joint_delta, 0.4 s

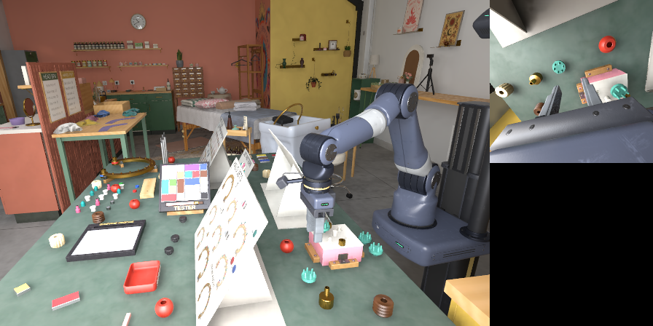R joints -23 43 56 0 81 29, 568 221 126, 0 0 -100, -10 -100 0, 42. Torso joints 411. Base. Camera 889 854 547, -21 -93 -31, -97 23 -3

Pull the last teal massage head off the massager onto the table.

R554375702499425446500
